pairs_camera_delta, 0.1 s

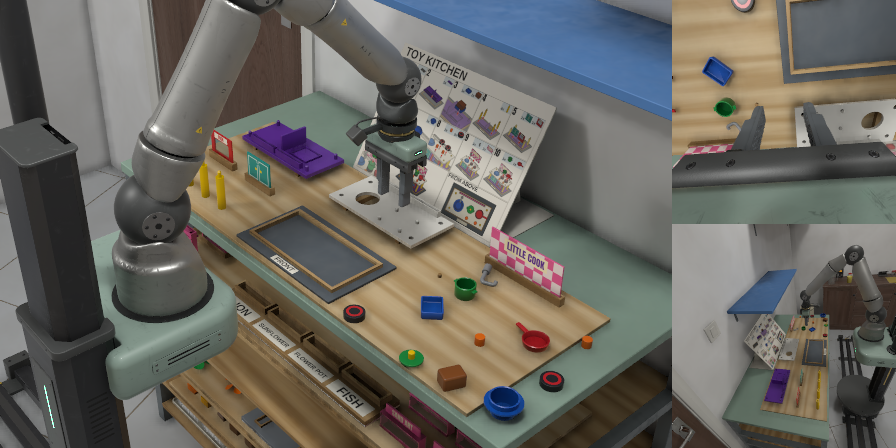R 105 -56 1744, 0 84 55, -64 -42 64, 44. Base. Camera 1094, 0 -84 -55

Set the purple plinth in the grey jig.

position x=-19 y=-23 z=+55 rotation rx=+0.3 ry=+0.1 rz=-0.2 | base forward=+0 left=+0 turn_left=+0.0
